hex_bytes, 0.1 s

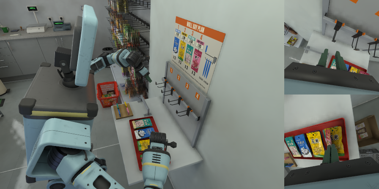R 75 781 498, 2 95 30, 23 29 -93, 1. L 48 556 931, 51 85 15, 41 -9 -91, 24. Base. Camera 1674, 0 59 80, 100 0 0

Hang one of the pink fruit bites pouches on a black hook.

82F7A27A38E18FB74AFF67C38397D77D17C55A2C73800800800
